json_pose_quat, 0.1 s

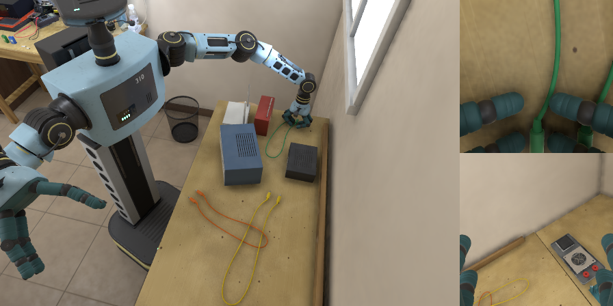R 429 -400 500, 90 2 -44, -11 -96 -27, 112, tips 19 -66 131, 19 66 131, -19 66 131, -19 -66 131. L 473 547 -4, 2 -17 -99, -99 -13 0, 18, tips 19 17 109, 19 -17 109, -19 -17 109, -19 17 109. Base. Camera 753 -423 946, -35 54 -77, 83 56 2
{"right": {"position": [0.429, -0.400, 0.500], "rotation": [0.087, -0.839, 0.120, -0.524], "gripper": 0.112, "thumb": [0.019, -0.066, 0.131], "index": [0.019, 0.066, 0.131], "middle": [-0.019, 0.066, 0.131], "ring": [-0.019, -0.066, 0.131]}, "left": {"position": [0.473, 0.547, -0.004], "rotation": [0.055, 0.749, -0.658, 0.064], "gripper": 0.018, "thumb": [0.019, 0.017, 0.109], "index": [0.019, -0.017, 0.109], "middle": [-0.019, -0.017, 0.109], "ring": [-0.019, 0.017, 0.109]}, "base": [0.000, 0.000, 0.000]}

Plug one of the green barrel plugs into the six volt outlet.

{"left": {"position": [0.473, 0.547, -0.006], "rotation": [0.056, 0.749, -0.657, 0.065]}}
